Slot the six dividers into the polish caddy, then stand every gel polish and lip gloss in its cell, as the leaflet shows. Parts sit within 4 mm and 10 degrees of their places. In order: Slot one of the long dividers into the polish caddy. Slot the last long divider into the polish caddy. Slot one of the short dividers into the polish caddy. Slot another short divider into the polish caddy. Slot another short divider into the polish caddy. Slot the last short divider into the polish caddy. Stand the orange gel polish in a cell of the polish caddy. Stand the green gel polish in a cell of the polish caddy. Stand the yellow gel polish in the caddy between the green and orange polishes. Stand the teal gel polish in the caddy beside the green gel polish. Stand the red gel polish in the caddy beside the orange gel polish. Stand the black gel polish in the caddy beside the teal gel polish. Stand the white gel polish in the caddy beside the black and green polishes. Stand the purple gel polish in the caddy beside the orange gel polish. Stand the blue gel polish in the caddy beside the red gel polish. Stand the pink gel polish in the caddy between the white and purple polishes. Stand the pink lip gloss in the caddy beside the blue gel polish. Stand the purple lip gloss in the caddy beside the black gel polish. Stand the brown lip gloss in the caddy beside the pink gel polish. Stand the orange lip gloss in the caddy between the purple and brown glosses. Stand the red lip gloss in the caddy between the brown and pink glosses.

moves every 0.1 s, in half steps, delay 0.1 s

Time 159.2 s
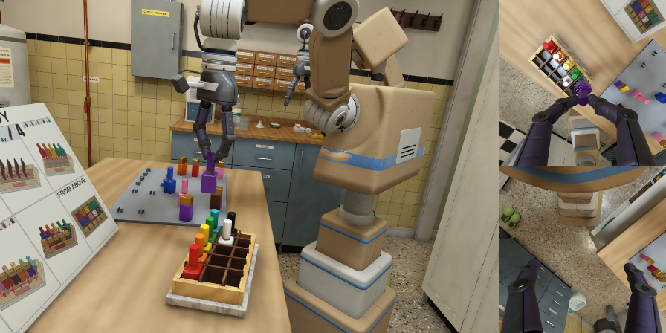C516 R548521556500600500431500427126t500426646i500574647e610458568 L488538392500600502432498573010t500514646i500488646e535465425

L535536406496512500500
L529550420498510500500
L517562452
L508564482
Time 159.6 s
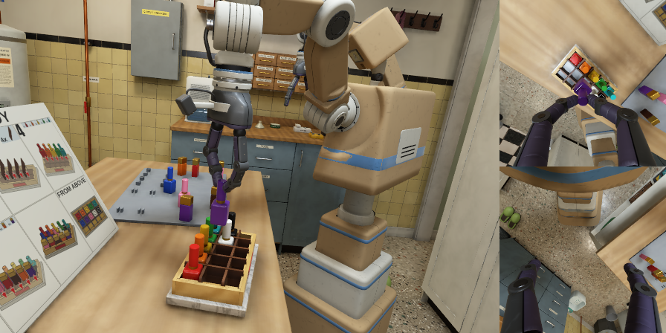C516 R548521556500600500431500427126t500426646i500574647e610458568 L494547374500600501438499579010t500514646i500488646e533472419

L502554500e508530472
L502536502e504524478
L502516502e498514490
Le496508496
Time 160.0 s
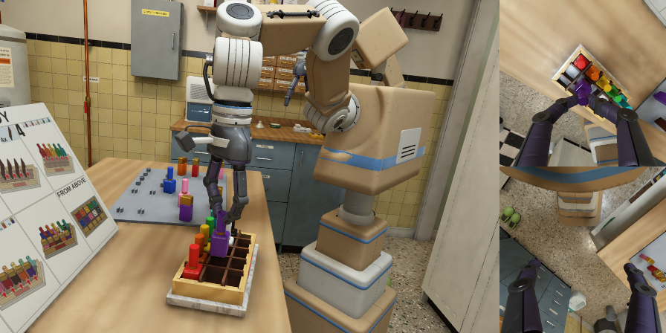C516 R548521556500600500431500427126t500426646i500574647e610457568 L495557373500600501438499579010t500514646i500488646e535476414

L502498502
hold
hold
hold
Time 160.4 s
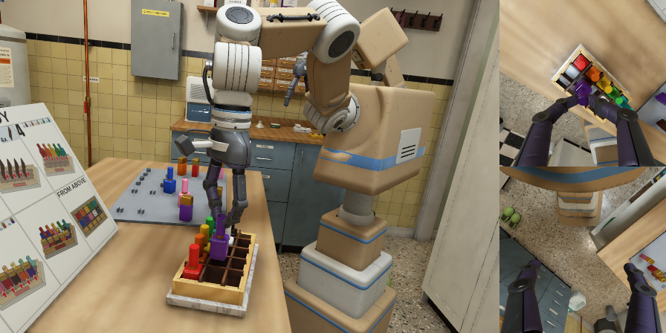C516 R548521556500600500431500427126t500426646i500574647e610458568 L494558373500600500438500579010t500514646i500488646e535476414

L504498500498502498500
L504500500498502496500
L502504502498502496500
L502508502
L504508500
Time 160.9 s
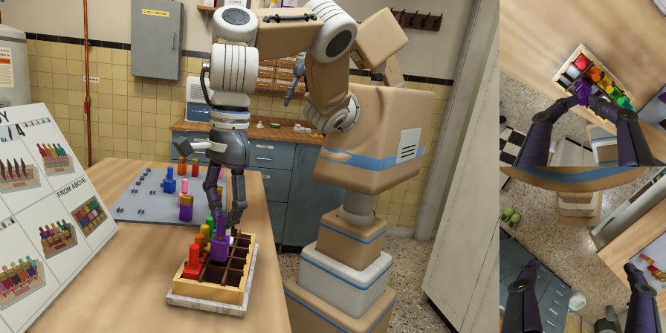C516 R548521556500600500431500427126t500426646i500574647e610458568 L494558373502600499439502579010t500514646i500488646e533477415

L504508500
L504508500
L502508502
L502508502
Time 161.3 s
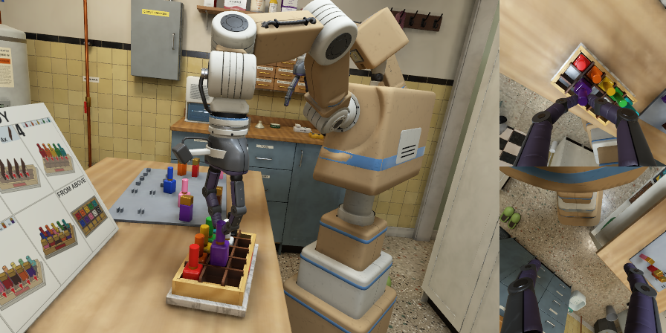C516 R548521556500600500431500427126t500426646i500574647e610458568 L495561373502600499439502579010t500514646i500488646e534478414

L502508502
L502508500
L502508500
L502508500
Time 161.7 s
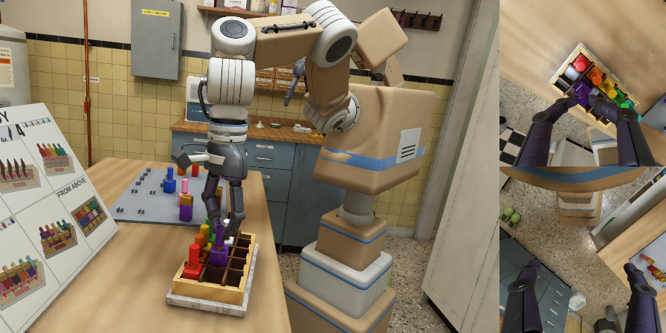C516 R548521556500600500431500427126t500426646i500574647e610458568 L494563373502600499439502579010t500514646i500488646e534479413

L504510502
L504510502
L504508502i500523489
L502508500
